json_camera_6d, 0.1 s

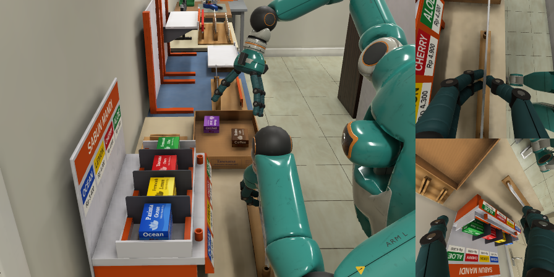R 79 -96 1148, -30 95 10, 75 30 -59, 126, tips 0 -76 146, 12 74 147, -12 74 147. L 122 138 977, 1 54 84, 100 -1 -1, 0, tips 0 8 145, 12 -8 146, -12 -7 146. Base. Camera 683, -1 -88 -47
{"right": {"position": [0.079, -0.096, 1.148], "rotation": [0.588, 0.100, 0.803, 0.750, 0.303, -0.587], "gripper": 0.126, "thumb": [0.000, -0.076, 0.146], "index": [0.012, 0.074, 0.147], "middle": [-0.012, 0.074, 0.147]}, "left": {"position": [0.122, 0.138, 0.977], "rotation": [-0.001, -0.843, 0.537, 1.000, -0.006, -0.009], "gripper": 0.000, "thumb": [0.000, 0.008, 0.145], "index": [0.012, -0.008, 0.146], "middle": [-0.012, -0.007, 0.146]}, "base": [0.000, 0.000, 0.000]}

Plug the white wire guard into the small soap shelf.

{"right": {"position": [0.079, -0.096, 1.148], "rotation": [0.588, 0.100, 0.803, 0.750, 0.303, -0.587], "gripper": 0.126, "thumb": [0.000, -0.075, 0.146], "index": [0.012, 0.074, 0.147], "middle": [-0.012, 0.074, 0.147]}, "left": {"position": [0.110, 0.124, 0.970], "rotation": [-0.001, -0.844, 0.537, 1.000, -0.006, -0.009], "gripper": 0.000, "thumb": [0.000, -0.017, 0.129], "index": [0.012, 0.013, 0.135], "middle": [-0.012, 0.013, 0.135]}, "base": [0.000, 0.000, 0.000]}
